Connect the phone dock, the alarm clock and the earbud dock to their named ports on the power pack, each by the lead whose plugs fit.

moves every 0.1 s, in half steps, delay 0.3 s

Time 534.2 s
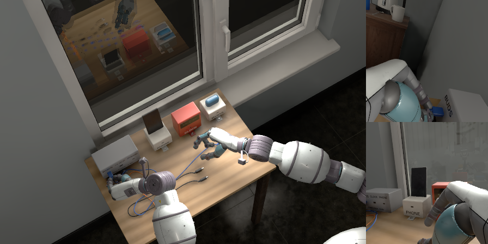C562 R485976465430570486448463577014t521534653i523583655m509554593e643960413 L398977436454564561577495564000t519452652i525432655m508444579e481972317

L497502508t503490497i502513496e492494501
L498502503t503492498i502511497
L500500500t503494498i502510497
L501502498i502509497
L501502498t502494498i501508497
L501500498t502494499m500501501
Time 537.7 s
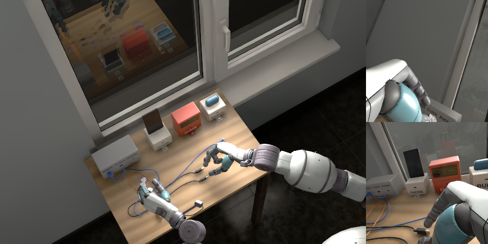C562 R493975446435570469456499590009t521537653i523579654m509554593e647966406 L438956424473540588586550504008t522462653i523421655m508446593e468973267

L540484491503526522500e477474464
L529488492501520518500
L519492495500512510500
L510498497499506504500
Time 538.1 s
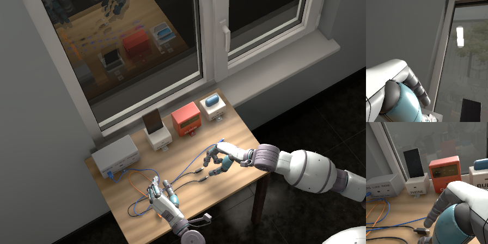C562 R493975446435570469456499590009t521537653i523579654m509554593e647966406 L449952422484535592575565488008t522462653i523421655m508446593e462968257

hold
hold
hold
hold
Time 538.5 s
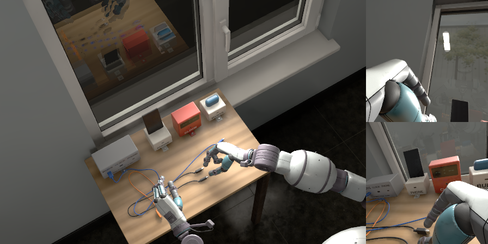C562 R493975446435570469456499590009t521537653i523579654m509554593e647966406 L453951421488534593569570482008t522462653i523421655m508446593e459964253

L499498502
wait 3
R493504502 L500498500
R486510504
R475516509498498499500
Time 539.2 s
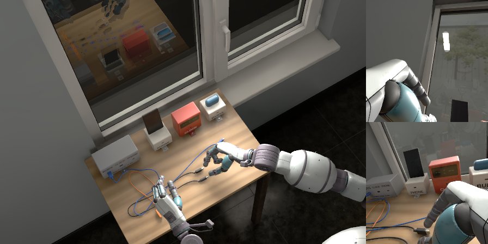C562 R493975446435570469456499590009t521537653i523579654m509554593e647966406 L453951421489534593569570482008t522462653i523421655m508446593e459964253

R467522512
R469524511
R475524509500500500500
R486520504
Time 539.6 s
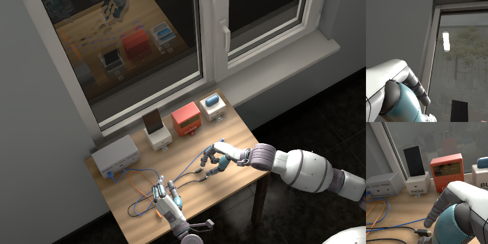C562 R489977447436570468455500590009t521537653i523579654m509554593e644966407 L453950421489534593569570483008t522462653i523421655m508446593e459964253

R496518502
R502516501500500500500
R500510500
hold
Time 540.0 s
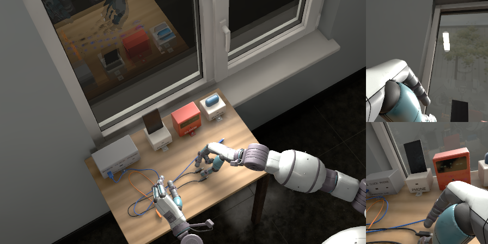C562 R485982449436570468455500589009t521537653i523579654m509554593e639967407 L453950421489534593569570483008t522462653i523421655m508446593e459964253

hold
R500506500
R500508500t499500500
hold
R498506499t497500500
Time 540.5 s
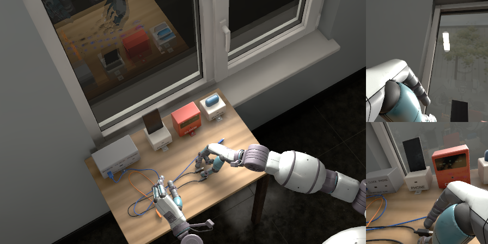C562 R485984449436570467455500589009t522537653i523579654m509554593e639967406 L453950421489534593569570483008t522462653i523421655m508446593e459964253

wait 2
R497504500t498502500i500498500 L503512505501500498500
R496504499t498503500i500497500 L510524513
R494502501t498504500e499496504 L517542524500500497500
R494502501t498504500i500497500 L524554531501500496500
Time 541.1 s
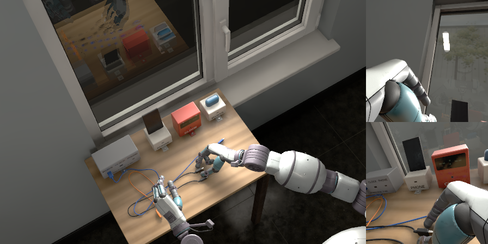C562 R485984449436570467455501589008t523538653i523579654m509554593e639967406 L453950421489534593569570483008t522462653i523421655m508446593e459964253

Rt498504500i500497500 L528560535501500496500e536536531
R500502500t499504500i501497500 L528560532499500494500
Rt498504500i500496500 L519546525
R499500502t498505500 L513532516
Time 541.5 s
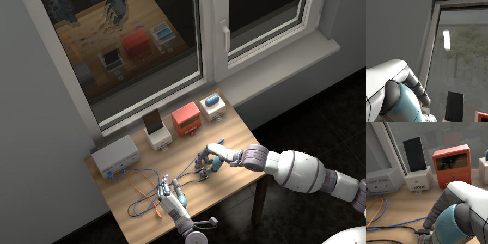C562 R484984449436570467455501589003t523541653i524575655m509554593e639967407 L457960426490534594571569483008t522462653i523421655m508446593e465970257

R500496500t498505500i500496501 L507514508
R502490501t499501499i500499500
R503482500t500503498i500496498m500500499
R503476500497498498500t501505498i501495497m500499496
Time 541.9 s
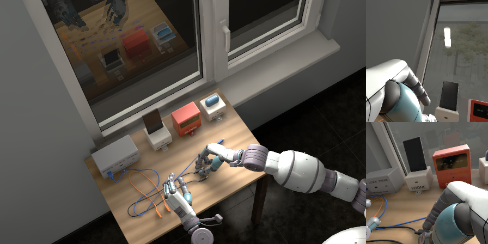C562 R484984449436570467455501589000t522544654i524572655m509554593e639967407 L461969431490534593572567483008t522462653i523421655m508446593e472976263

R494476501493494492500t501504499i501497499
R485480503490490487500t501505499i500497499m500500496
R475484503485484480500m500500496
R469486504483480476500t501504499i501496499m500500496
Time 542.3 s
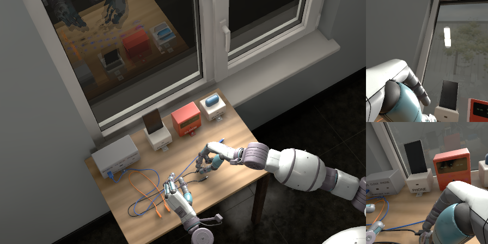C562 R485980449438570466454503589000t522545653i524571654m509554591e639966408 L461969431490534593572567483008t522462653i523421655m508446593e472976263

R466484504483480476500t501505499i501495499m500500496
R466486504481480475500i501494498m500500496
R468486502481480475500t501507498i501493498m500500496
R468486502481480475500t501508498i501492498m500500497
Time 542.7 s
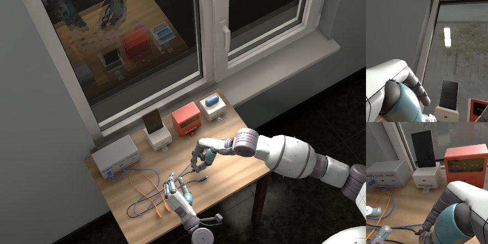C562 R480976449453573451446520582000t522546653i524571655m509554586e629957417 L461969431490534593572567483008t522462653i523421655m508446593e472976263

R466488504483480476500t501509497i501492497m500501497
R466488504483480476500
R468490502483482474500m500501498
R468488502484482475500t502508498
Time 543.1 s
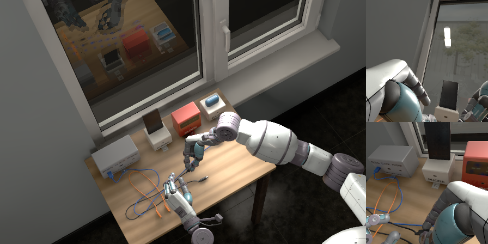C562 R474973449474571435440541569000t522546653i524571655m509554581e611946423 L461969431490534593572567483008t522462653i523421655m508446593e472976263

R468490502485480478500
R469492501485482478500
R477494500488488483500
R484496500494492488500
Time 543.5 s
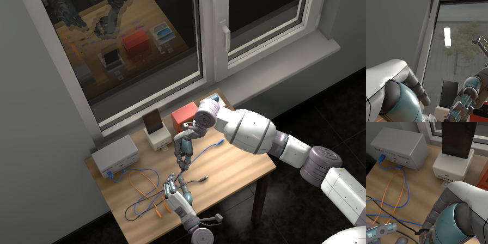C562 R468971449497564423440560553000t522546653i524571654m509555579e590933425 L461969431490534593572567483008t522462653i523421655m508446593e472976263

Rt501507498i501493498
Rt501506498i501494498
Rt501505499i500495499
Rt501503499i500497499m500500501
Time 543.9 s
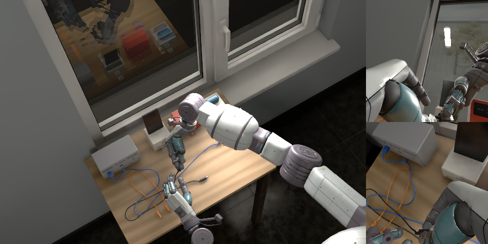C562 R464969449511557418443571542000t522546653i524571654m509555579e570920421 L461969431490534593572567483008t522462653i523421655m508446593e472976263

R500500500m500500503 L500500500
L502502504500498500500
Rm500500503 L505504509499494502500
L509508515499492504500
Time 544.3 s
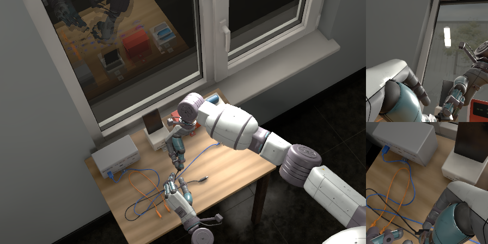C562 R464969449511557419444571543000t522546653i524571655m509555580e570919421 L461969431490534593572567483008t522462653i523421655m508446593e472976263

L508510519499490504500
L504510521499492504500e516510528
L499508520499494502500e507504523
L499506514
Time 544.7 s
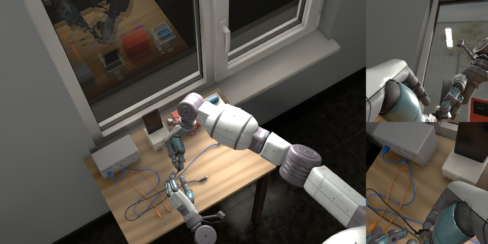C562 R464969449511558419444571543000t522546653i524571654m509555583e570919421 L462970434485535593571569486008t522462653i523421655m508446593e476979267

L501506508
hold
hold
hold
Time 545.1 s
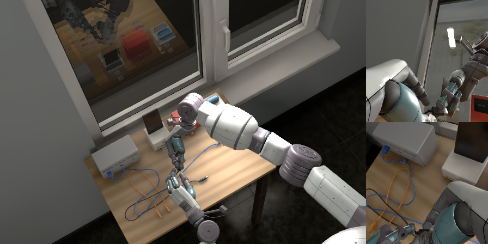C562 R464969449511558419444571543000t522546653i524571654m509555583e570919421 L462972437482535592571569488008t522462653i523421655m508446593e477980271

L498502503t500497500i500503500
L495502506t500495500i501505500
hold
Lt500496500i501505500
Lt500501500i500505500
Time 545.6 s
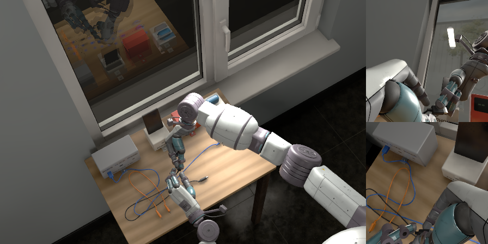C562 R464969449511558419444571543000t522546653i524571654m509555583e570919421 L462972438482535592571569488006t522461653i523422655m508446593e477980271

Li500505500
Lt500499500i500501500
Lt501494498i501504498m500500499
Lt501493498i501504498m500500496
